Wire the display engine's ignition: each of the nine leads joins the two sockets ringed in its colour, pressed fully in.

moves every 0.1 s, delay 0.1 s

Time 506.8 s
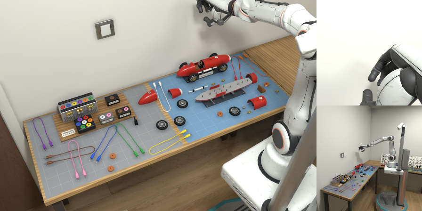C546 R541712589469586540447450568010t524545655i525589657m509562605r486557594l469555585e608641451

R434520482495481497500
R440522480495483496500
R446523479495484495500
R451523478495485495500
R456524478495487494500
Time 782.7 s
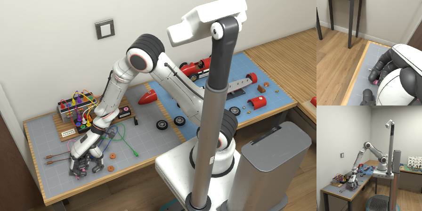C546 R424817454513593465407499464009t524545655i525589656m509562605r486557594l470555584e490670470

R498499509
R498498508
R499495505i499499501
R499492502
R493492504
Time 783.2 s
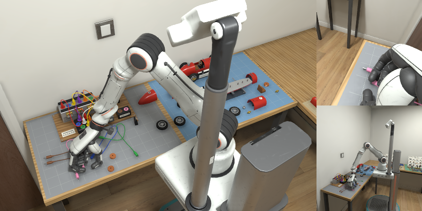C546 R422815457513593465407499464009t524545655i525589657m509562605r486557594l470555584e490670471

R486494508i500500499
R483500510
R484504510
R492504505
R498500502
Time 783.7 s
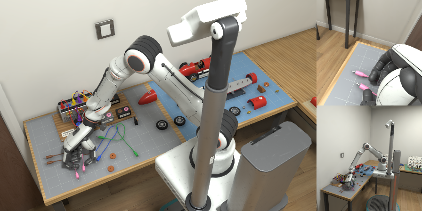C546 R414816461513593465407500464009t524545655i525589656m509562605r486557594l470555584e487674473

hold
hold
R503499499501503500500
R504498498500506500500
R504498497500508500500
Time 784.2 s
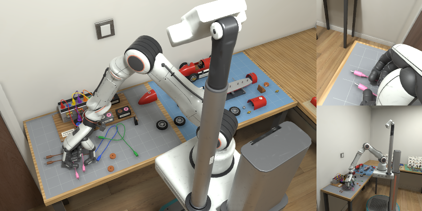C546 R415816461511593465405500468009t524545655i525589656m509562605r486557594l470555584e488673472

R503499499500510500500
R503503499500508500500
R503508499500505500500
R502508499
R501505499
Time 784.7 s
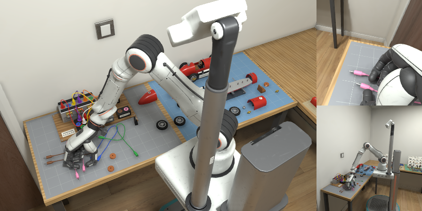C546 R415818461507593463402500480009t524545655i525589656m509562605r486557594l470555584e489672472

R501502499
hold
Ri500499500
hold
Rt500502500i500497500
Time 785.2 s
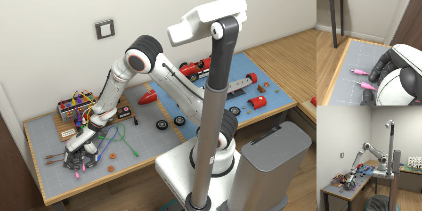C546 R415819461507593463402500480009t524545655i525589656m509562605r486557594l470555584e488672472

Rt500504500i500495500
hold
Rt500503500i501495500
Rt500503500i501495500
Ri501495500
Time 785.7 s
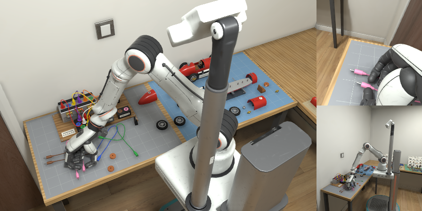C546 R415819460507593463402500480002t525549654i526583657m509562605r486557594l470555584e488672472

Rt500503500i500495500
Rt500503500i500495500
Rt500499500i500499500
Rt500503499i501496498m500500499r500500499l500500499
Rt500506497i501493496m500500496r500500496l500501497
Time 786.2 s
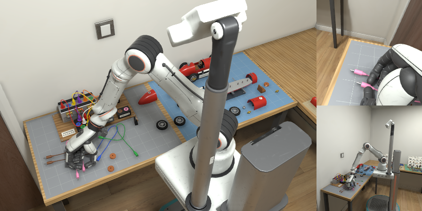C546 R415819460507593463402500480000t525551654i526579657m509562605r486557593l470555584e488672472

Rt501510496i502490495m500499495l501501496
Rt501507497i501493497m500500495r500500496l501501496
Rt500504499i500496499m500500495r500500496l501501496
Rt500503499i500497499m500500496r500500496
Rm500500496r500501496l500501497
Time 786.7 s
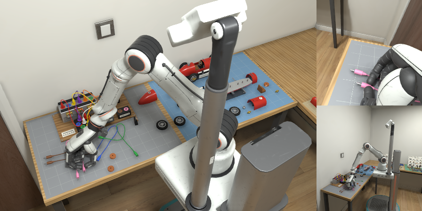C546 R415819460507593463402500480000t524552654i526578657m509562597r486557587l470557578e488672472

Rt501504499i501496498m500501497r500501497l500501497
R501498500r500502498l500501499
R501491501501500501500m500501500r500501500
R500482502502500503500m500500501l501499501
R500467503502500505500
